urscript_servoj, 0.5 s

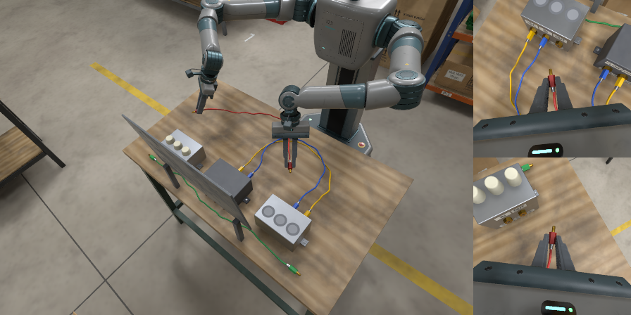R joints 103 41 -103 92 -105 85 88, 738 -328 115, 33 -25 -91, -60 -80 1, 16. L joints 104 24 -104 89 -101 88 101, 738 172 117, 32 26 -91, 61 -79 -1, 16. Torso joints 647. Base. Camera 1267 512 1041, -37 -46 -81, -66 74 -11
servoj([1.8059, 0.7206, -1.7998, 1.6126, -1.8252, 1.4752, 1.5431]) # right
rq_move(222) # right
servoj([1.8120, 0.4236, -1.8085, 1.5460, -1.7664, 1.5274, 1.7703]) # left
rq_move(222) # left
set_torso([0.647])
set_base([0.000, 0.000, 0.0000])

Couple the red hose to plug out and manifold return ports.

servoj([1.7443, 0.7211, -1.7746, 1.5157, -1.8139, 1.2639, 1.0733]) # right
rq_move(254) # right
servoj([1.7470, 0.1962, -1.7848, 1.3277, -1.7892, 1.3496, 1.4080]) # left
rq_move(254) # left
set_base([0.000, 0.000, -0.0001])
